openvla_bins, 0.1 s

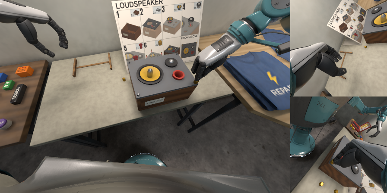R 190 -69 370, -1 51 86, -97 22 -14, 0, tips 15 42 124, 18 50 125, 7 45 63. L -290 -158 340, 0 52 86, -42 78 -47, 35, tips 15 -22 125, 21 -72 125, 4 -72 125. Base. Camera 425, 0 -51 -86

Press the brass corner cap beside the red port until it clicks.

128 128 128 128 128 128 0 128 128 128 128 128 128 128 128 128 128 128 128 128 128 128 94 128 128 128 128 128 128 128 128 128 128 128 128
